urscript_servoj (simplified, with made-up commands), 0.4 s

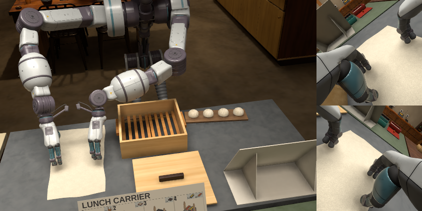R joints -34 119 20 88 87 -14 31, 756 -566 34, -1 0 -100, 100 2 -1, 63, tips 22 16 153, 30 100 155, 6 100 155. L joints 102 -12 -94 62 42 -70 75, 768 -379 38, -1 -1 -100, -99 15 1, 64, tips 22 -16 153, 30 -100 155, 6 -100 155. Torso joints 443. Base. Camera 2047 -291 1125, -82 14 -56, 20 98 -4
right: servoj([-0.5866, 2.0839, 0.3574, 1.5381, 1.5141, -0.2432, 0.5381])
right: rq_move(120)
right: set_thumb([0.022, 0.016, 0.153])
right: set_index([0.030, 0.100, 0.155])
right: set_middle([0.006, 0.100, 0.155])
left: servoj([1.7759, -0.2160, -1.6338, 1.0749, 0.7308, -1.2234, 1.3131])
left: rq_move(118)
left: set_thumb([0.022, -0.016, 0.153])
left: set_index([0.030, -0.100, 0.155])
left: set_middle([0.006, -0.100, 0.155])
set_torso([0.443])
set_base([0.000, 0.000, 0.0000])

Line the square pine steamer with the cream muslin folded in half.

right: servoj([-0.6357, 2.1046, 0.3600, 1.5152, 1.4627, -0.2062, 0.6083])
right: set_thumb([0.021, 0.017, 0.153])
left: servoj([1.7504, -0.2304, -1.6454, 1.0379, 0.7108, -1.2027, 1.3074])
left: set_thumb([0.022, -0.015, 0.153])
